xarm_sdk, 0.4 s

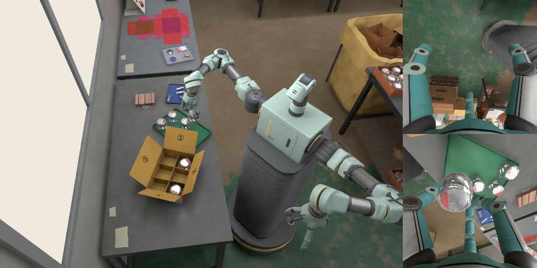R 210 -534 1070, -1 -14 -99, -6 -99 14, 41, tips 0 -65 147, 9 4 146, -9 5 146. L 383 343 1240, 0 0 -100, 0 -100 0, 142, tips 0 82 147, 71 -41 147, -71 -41 147. Base. Camera 953 399 2345, -41 -46 -78, -74 67 -1
right.set_servo_cartesian([210.1, -533.9, 1070.0, 172.0, -0.2, -3.6])
right.set_gripper_position(246)
right.move_thumb(0.0, -65.4, 146.8)
right.move_index(9.5, 3.7, 146.3)
right.move_middle(-8.8, 5.3, 146.5)
left.set_servo_cartesian([382.9, 342.6, 1240.5, -179.9, 0.0, 0.0])
left.set_gripper_position(850)
left.move_thumb(0.0, 82.0, 146.6)
left.move_index(71.1, -41.0, 146.5)
left.move_middle(-71.1, -41.0, 146.5)
base.move(0.0, 0.0, 0.0)

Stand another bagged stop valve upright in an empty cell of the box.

right.set_servo_cartesian([304.0, -481.6, 1113.2, 172.1, -0.2, -3.7])
right.set_gripper_position(159)
right.move_thumb(0.0, -45.5, 147.9)
right.move_index(5.1, -5.9, 141.7)
right.move_middle(-2.7, -8.6, 139.8)
left.set_servo_cartesian([383.2, 342.5, 1240.8, -179.9, 0.0, 0.0])
base.move(0.0, 0.1, 0.0)
